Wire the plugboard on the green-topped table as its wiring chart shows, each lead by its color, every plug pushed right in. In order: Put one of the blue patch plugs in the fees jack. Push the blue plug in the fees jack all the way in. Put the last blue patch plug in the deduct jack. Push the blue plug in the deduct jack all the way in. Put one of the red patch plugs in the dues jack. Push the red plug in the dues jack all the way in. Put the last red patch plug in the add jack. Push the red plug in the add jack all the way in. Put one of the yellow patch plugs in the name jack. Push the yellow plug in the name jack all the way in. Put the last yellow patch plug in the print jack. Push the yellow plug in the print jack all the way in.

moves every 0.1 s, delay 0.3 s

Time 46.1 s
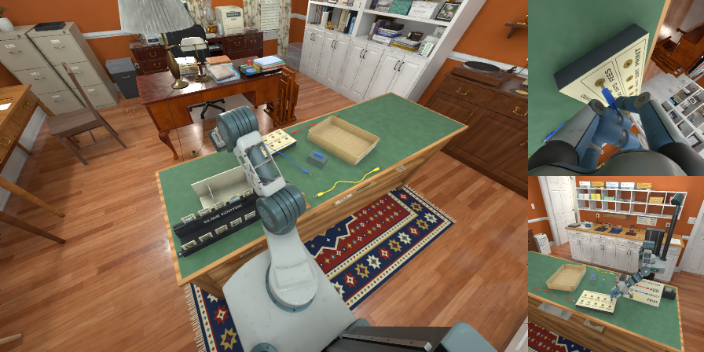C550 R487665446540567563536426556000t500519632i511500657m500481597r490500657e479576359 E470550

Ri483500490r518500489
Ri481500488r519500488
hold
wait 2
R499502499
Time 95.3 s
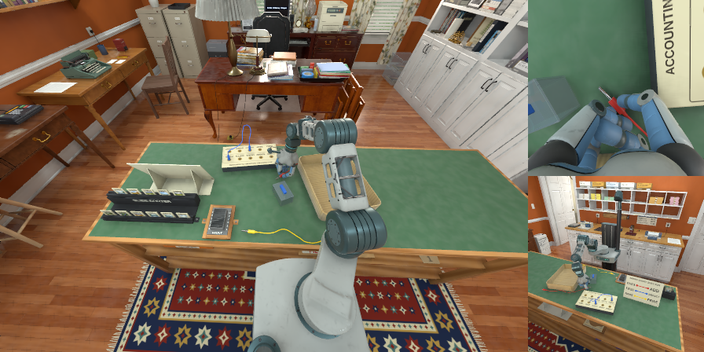C551 R519685402481597483573525564000t500521630i515500657m500481596r487500656e548585355 E501551

R466502493496507505500
R467501492496509506500
R466501491497510506500
R467501490497511506500
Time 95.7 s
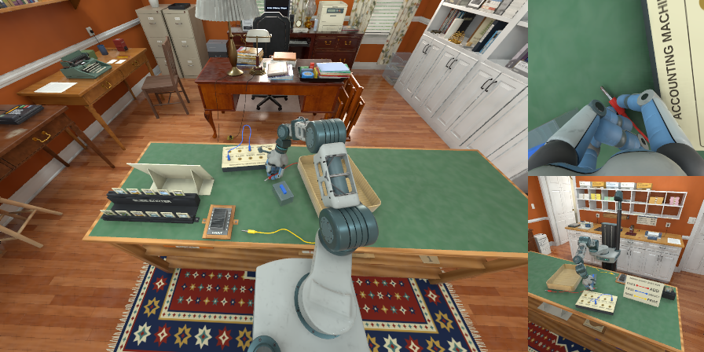C551 R507685400474594480575533557000t500521630i515500657m500481596r487500656e544587357 E501551

R467502490497512506500
R467502489497512506500e493497496
R467502489497513507500
R467502489497513507500
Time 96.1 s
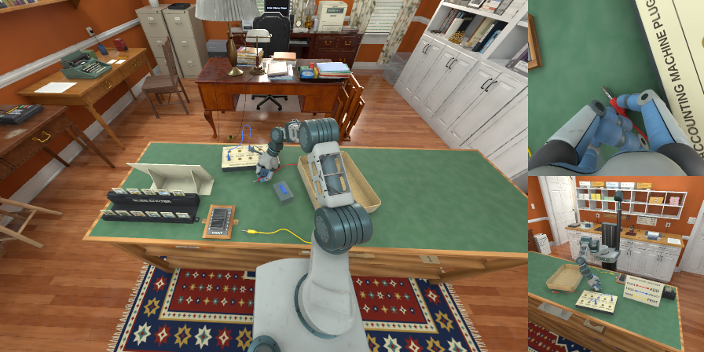C551 R492685396464591480580541544000t500521630i515500657m500481596r487500656e539587357 E501551

R467501489498513507500
R469501489499512506500
R475501491499510505500
R484502495499507504500
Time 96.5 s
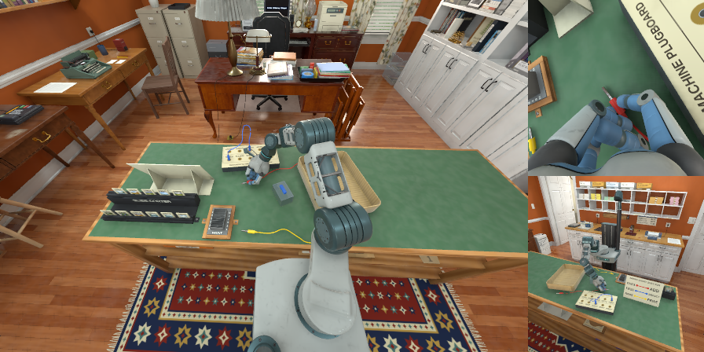C551 R478685392452586484582550527000t500521630i515500657m500481596r487500656e535586356 E501551

hold
R498501500
R500501500
hold
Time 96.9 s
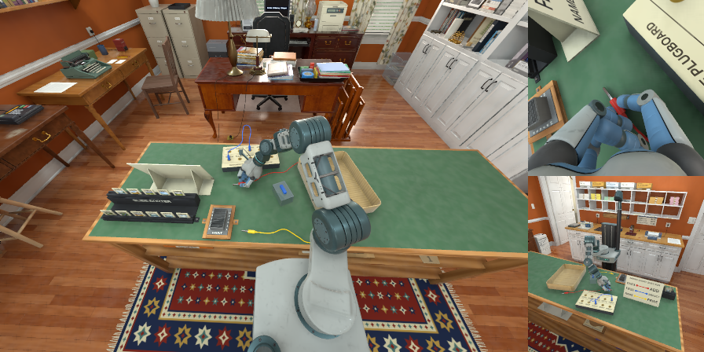C551 R469685389445583489581556516000t500521630i515500657m500481596r487500656e531584354 E501551

Ri503500500r495500500
Ri505500500r491500500
Ri506500500
Ri502500500r496500500
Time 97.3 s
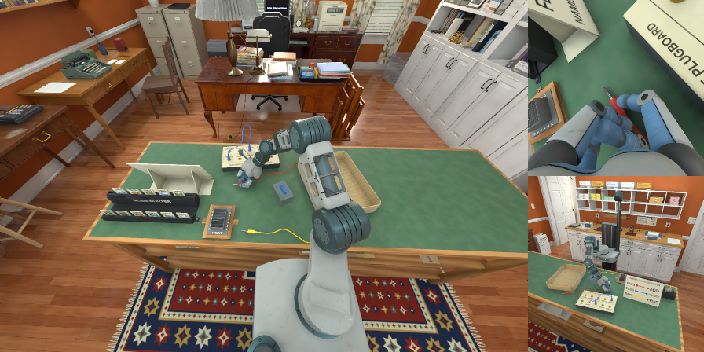C551 R469685389445583489581556516000t500521630i515500657m500481596r487500656e531584354 E501551

Ri499500501r501500501
Rr503500501
hold
Ri499500500
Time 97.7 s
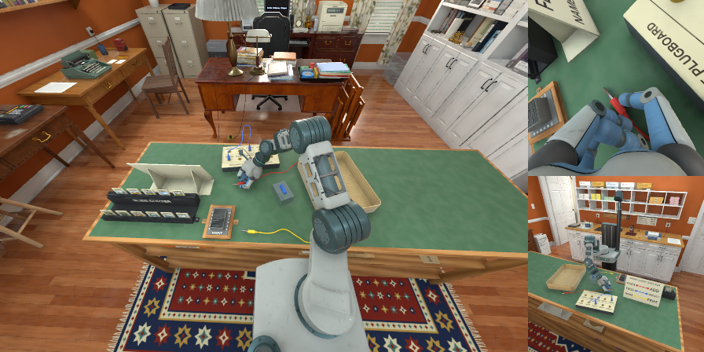C551 R469685389445583489581556516000t500521630i519500657m500481596r479500656e531584354 E501551

Ri498500500
hold
hold
R500502500499499504500
R500502501498498508500i500500499
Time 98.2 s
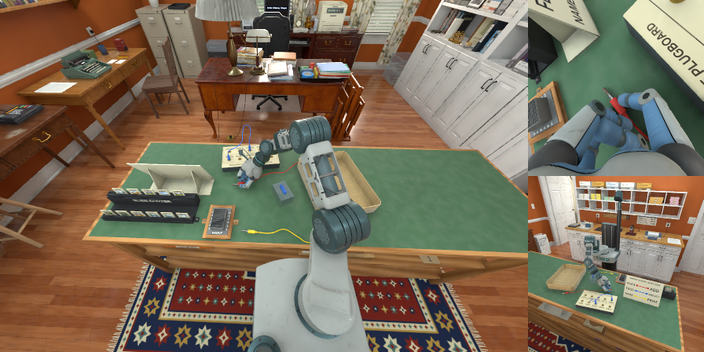C551 R469685389445583489581556516000t500521630i518500657m500481596r482500657e531584354 E501551

R501503502497497512500i501500500
R501503502497496514500i502500500
R501503501497496513500
R501502501498497510500
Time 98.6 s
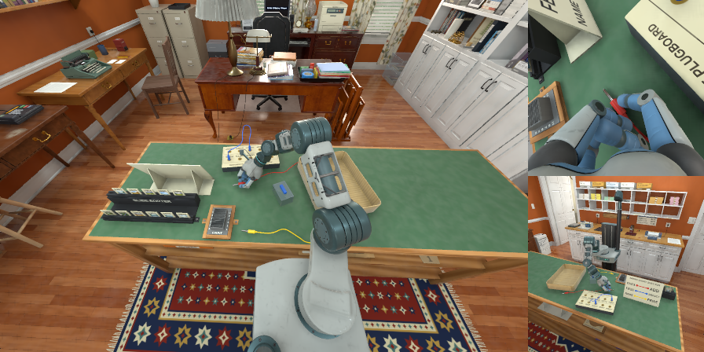C551 R469685389439578487577562516000t500521630i516500657m500481596r482500657e534588357 E501551

hold
hold
hold
hold
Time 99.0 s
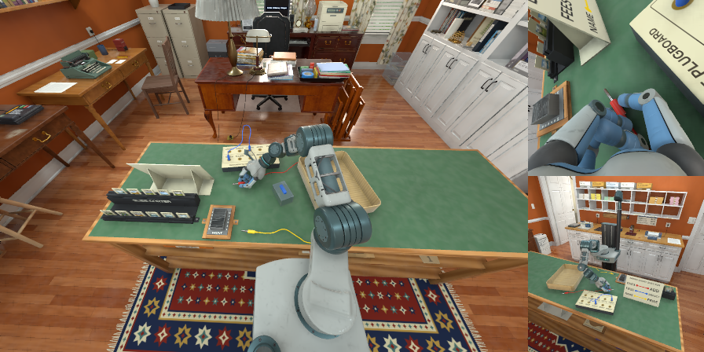C551 R469686389429568481566573517000t500521630i518500657m500481596r482500657e538595361 E501551

hold
hold
Ri491500500r509500500
hold
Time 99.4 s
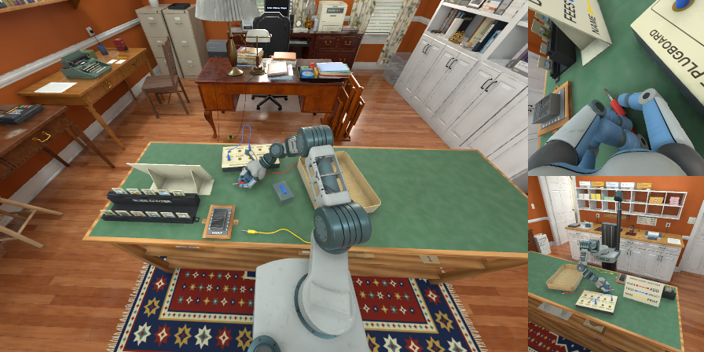C551 R469685389428567481565574518000t500521630i518500657m500481596r482500657e538596362 E501551

Rr507500500
Ri491500499r508500499
Ri488500497r512500497
Ri487500495r513500496
Ri483500492m500495502r517500492
